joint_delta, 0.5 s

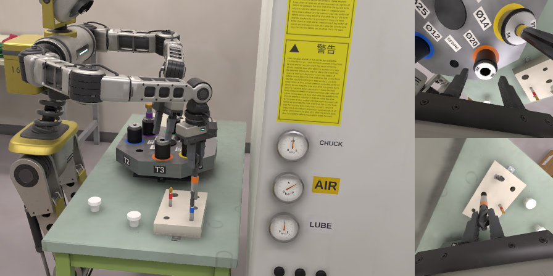R joints 94 47 -100 78 -86 84 -107, 525 -303 176, 0 0 -100, -68 -73 0, 18. L joints 90 7 -96 87 -80 78 -59, 388 -68 166, -15 -14 -98, 68 -73 0, 60. Torso joints 468. Base. Camera 668 -1637 767, -8 93 -36, 99 10 5

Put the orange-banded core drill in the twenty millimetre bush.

R557492530629526563637482 L558681530674526553500550 B500500500
